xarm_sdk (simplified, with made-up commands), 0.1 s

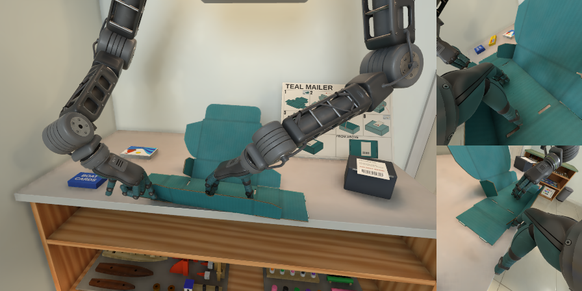R 208 -285 26, -27 -13 -95, -16 98 -9, 72, tips 15 -12 123, 15 106 124, 6 44 74, -10 41 66. L 145 -23 19, -23 4 -97, 26 97 -2, 92, tips 15 7 125, 21 -100 126, 4 -101 125, -13 -100 121. Base. Camera 738 14 387, -92 -12 -36, -14 99 2
right.set_servo_cartesian([208.2, -284.8, 26.1, -174.7, -16.8, -172.5])
right.set_gripper_position(636)
right.move_thumb(15.0, -12.0, 123.1)
right.move_index(15.3, 105.9, 123.6)
right.move_middle(5.8, 43.7, 74.3)
right.move_ring(-9.9, 40.5, 66.0)
left.set_servo_cartesian([145.1, -23.0, 18.9, -178.7, -13.2, 164.6])
left.set_gripper_position(815)
left.move_thumb(14.6, 6.7, 124.6)
left.move_index(21.1, -100.0, 125.6)
left.move_middle(4.3, -100.8, 125.2)
left.move_ring(-12.9, -100.3, 121.5)
base.move(0.0, 0.0, 0.0)

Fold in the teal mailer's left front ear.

right.set_servo_cartesian([184.6, -276.3, 34.3, -175.1, -15.6, -172.6])
right.move_thumb(15.0, -12.1, 123.2)
right.move_index(15.9, 106.7, 123.1)
right.move_middle(5.8, 43.7, 74.2)
right.move_ring(-10.0, 40.7, 66.1)
left.set_servo_cartesian([143.1, -17.7, 7.1, -181.9, -13.8, 165.5])
left.set_gripper_position(809)
left.move_thumb(14.6, 6.6, 124.6)
left.move_index(21.1, -99.7, 125.4)
left.move_middle(-0.1, -99.0, 127.8)
left.move_ring(-12.6, -100.3, 122.0)
base.move(0.0, -0.1, 0.0)
